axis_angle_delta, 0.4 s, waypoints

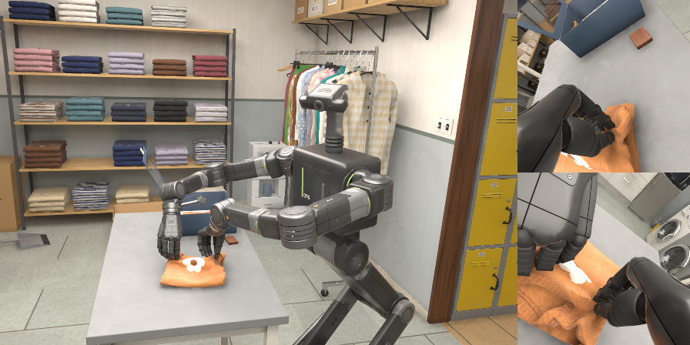R 519 -180 53, 0 0 -100, 41 91 0, 0, tips 14 40 125, 21 50 126, 4 50 125, -13 47 121, -28 49 109. L 397 -127 55, 0 0 -100, 3 100 0, 0, tips 15 -37 125, 23 -51 126, 3 -52 126, -12 -47 121, -28 -49 109. Base. Camera 982 1107 713, -50 -83 -26, -86 51 4

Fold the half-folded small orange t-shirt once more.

right position: 0.0 0.0 -2.0; thumb: 0.5 3.1 -1.4; index: -0.1 -1.8 -0.8; middle: 0.1 -0.7 -0.4; ring: 0.0 0.0 0.0; little: 0.0 0.0 0.0
left position: 0.0 0.1 -2.0; thumb: 0.3 -3.1 -1.4; index: -0.4 1.8 -0.8; middle: 0.2 0.9 -0.5; ring: 0.0 0.1 0.1; little: 0.0 0.0 0.0
base: 0.0 0.0 0.0
